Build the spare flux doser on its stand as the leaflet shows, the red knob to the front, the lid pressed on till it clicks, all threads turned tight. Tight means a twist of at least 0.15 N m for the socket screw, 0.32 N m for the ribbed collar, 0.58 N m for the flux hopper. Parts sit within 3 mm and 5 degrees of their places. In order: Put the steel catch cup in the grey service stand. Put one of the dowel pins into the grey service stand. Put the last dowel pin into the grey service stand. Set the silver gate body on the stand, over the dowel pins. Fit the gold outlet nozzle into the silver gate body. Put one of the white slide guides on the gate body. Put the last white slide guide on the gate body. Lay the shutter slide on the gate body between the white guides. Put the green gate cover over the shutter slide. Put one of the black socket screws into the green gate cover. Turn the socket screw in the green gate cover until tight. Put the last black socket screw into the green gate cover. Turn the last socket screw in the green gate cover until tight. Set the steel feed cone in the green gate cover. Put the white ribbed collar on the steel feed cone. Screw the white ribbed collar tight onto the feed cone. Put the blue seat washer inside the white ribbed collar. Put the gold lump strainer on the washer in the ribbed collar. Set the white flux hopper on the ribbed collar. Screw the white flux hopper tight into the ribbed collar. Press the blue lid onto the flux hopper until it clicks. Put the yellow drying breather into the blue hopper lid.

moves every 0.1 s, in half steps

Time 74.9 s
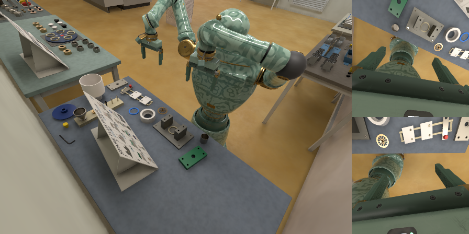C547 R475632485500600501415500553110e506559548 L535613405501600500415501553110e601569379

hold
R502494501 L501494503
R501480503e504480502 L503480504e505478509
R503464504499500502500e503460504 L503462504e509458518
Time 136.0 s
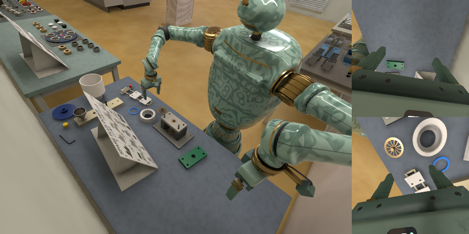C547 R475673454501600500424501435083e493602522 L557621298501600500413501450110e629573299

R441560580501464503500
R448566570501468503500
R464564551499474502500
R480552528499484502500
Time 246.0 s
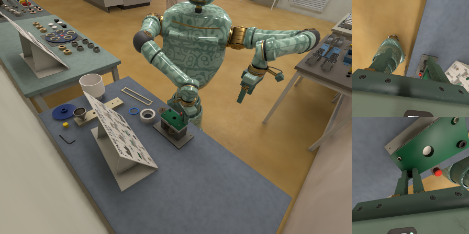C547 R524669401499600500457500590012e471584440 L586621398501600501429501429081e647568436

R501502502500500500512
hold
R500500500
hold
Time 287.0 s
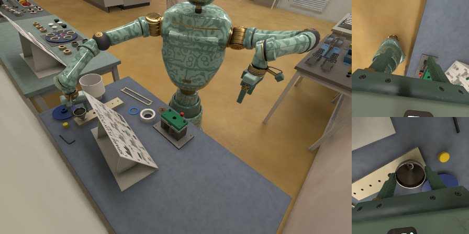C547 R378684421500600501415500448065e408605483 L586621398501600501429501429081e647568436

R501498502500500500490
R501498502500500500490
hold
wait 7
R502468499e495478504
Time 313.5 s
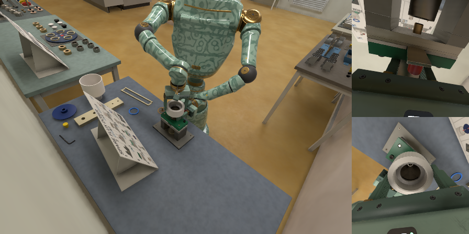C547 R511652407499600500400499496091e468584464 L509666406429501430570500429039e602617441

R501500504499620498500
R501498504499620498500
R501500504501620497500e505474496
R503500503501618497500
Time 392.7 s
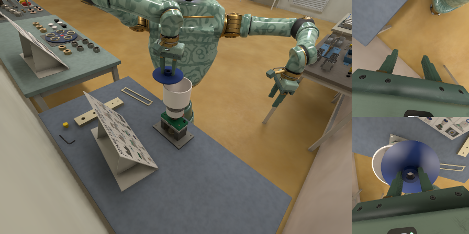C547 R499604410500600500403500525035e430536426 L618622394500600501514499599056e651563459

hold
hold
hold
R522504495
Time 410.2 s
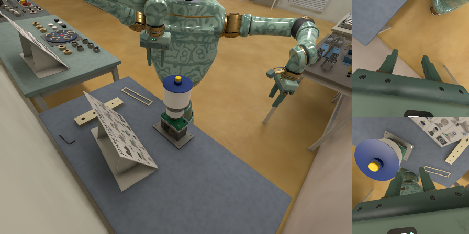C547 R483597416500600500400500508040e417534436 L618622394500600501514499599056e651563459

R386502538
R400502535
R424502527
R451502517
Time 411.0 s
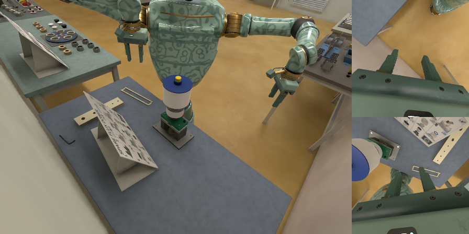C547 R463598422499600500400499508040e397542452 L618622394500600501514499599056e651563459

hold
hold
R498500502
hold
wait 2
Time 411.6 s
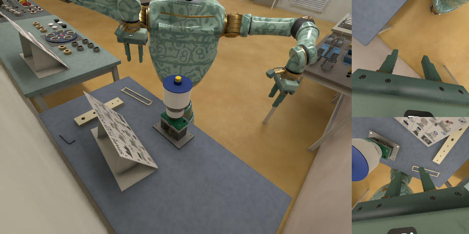C547 R463598422499600500400499508040e397542452 L618622394500600501514499599056e651563459

L475514514519500517460
L448528528542498533460
L424540539561496548465
R498500498 L411542546574492555500
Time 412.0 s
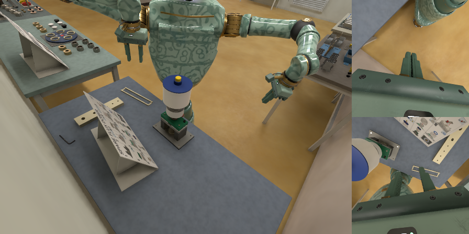C547 R463598423499600500400499508040e397542452 L609627399480594526515476596000e648564451

L405540548580486557500
L405538546584480555500
L409534542586474550500
L410532538587470546500
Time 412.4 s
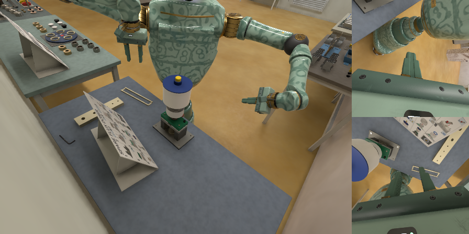C547 R462598422499600500400499508040e397543452 L590635409445551566521433571000e639576436

L412532534589468540500
L414532530591466536500
L416532526592464532500
L419532521592464528500e467598510
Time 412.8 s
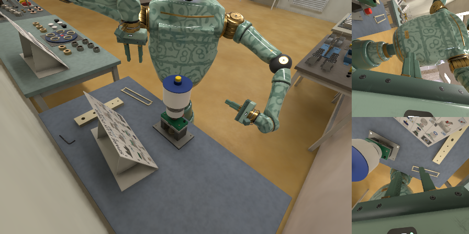C547 R463598422499600500400499508040e397543452 L572641414423490563531408524000e630598432

L421536517594464522500
L423538513593464518500
L425542511595464514500
L427546511597464510500
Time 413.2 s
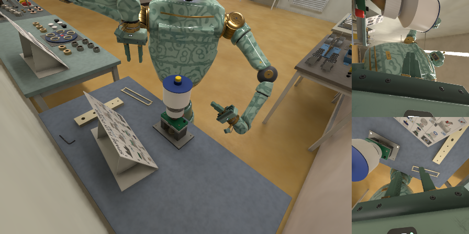C547 R462598422499600500400499508040e397543452 L558648417416453528543412479000e624615437

L427550511599464505500
L428554509598466501500
L429560511600468497500e503536538
L431560513598472495500e503534538
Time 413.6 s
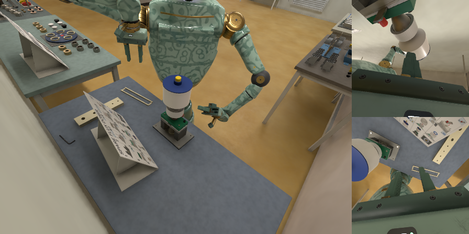C547 R462598422499600500400499508040e397543452 L541660419419452466557449436000e623624444

L433562515600472495500
L435562516596474494500
L445554518580482493500
L461538515556488494500
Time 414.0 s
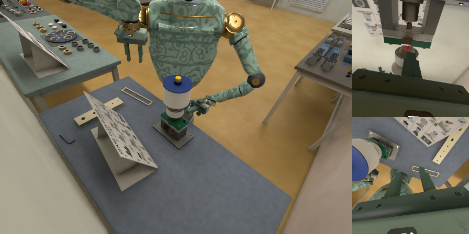C547 R462598422499600500400499508040e397543452 L528672422427490432568492428000e621629448

L481520509532494496500
L494506504
hold
hold
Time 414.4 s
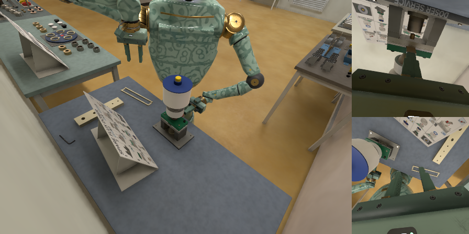C547 R463598422499600500400499508040e397543452 L525675423429501430570501429000e620630448

L493498492
L487498485
L487500485
L491500491
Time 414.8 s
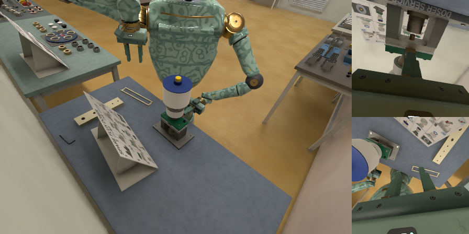C547 R462598422499600500400499508040e397543452 L523675420429500430570501429000e618630446

L494498494
L496498496
hold
hold
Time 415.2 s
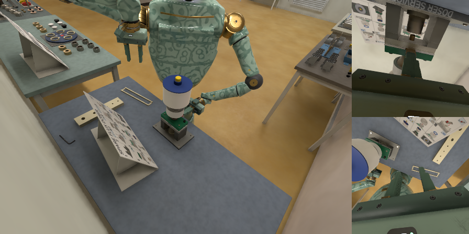C547 R462598422499600500400499508040e397543452 L522675420429500430570501429000e617630446

hold
L519500521e511498507
L541498537e529492518
L559488538e546482525
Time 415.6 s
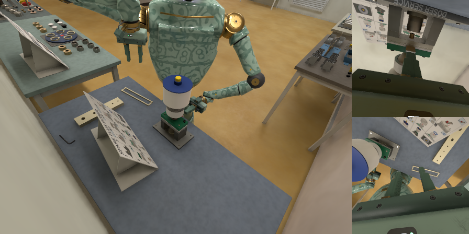C547 R462598422499600500400499508040e397543452 L528674424429501430570500429000e620629448

L568476526e560472532
L575464505e573456535
L578454491498500502540e570444527
L567456487498500502540
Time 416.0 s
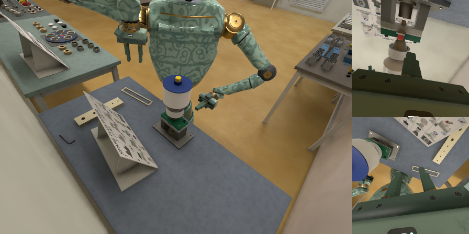C547 R463598422499600500400499508040e397543452 L543667425429500430570501429000e634620454

L549468491500500500540
L526482494500500500540e523478516
L510492497498500500540
L502498500498500500540
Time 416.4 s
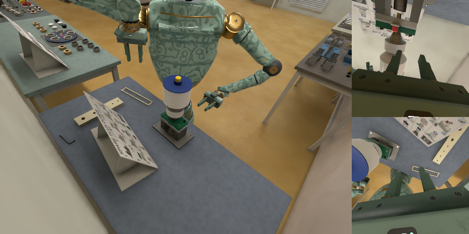C547 R463598422499600500400499508040e397543452 L548663424429500430570501429040e640614457

L500500500500500500520
hold
hold
hold
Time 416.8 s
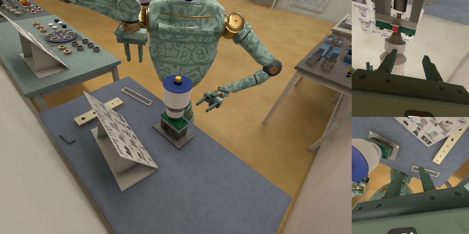C547 R463598422499600500400499508040e397543452 L548663424429500430570501429060e640614457

hold
hold
hold
hold
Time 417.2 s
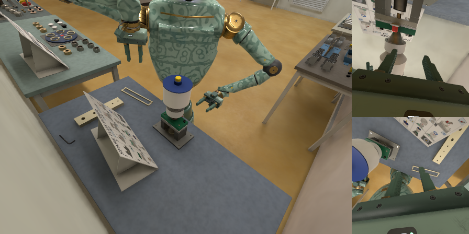C547 R463598422499600500400499508040e397543452 L548663424429500430570501429060e640614457

done
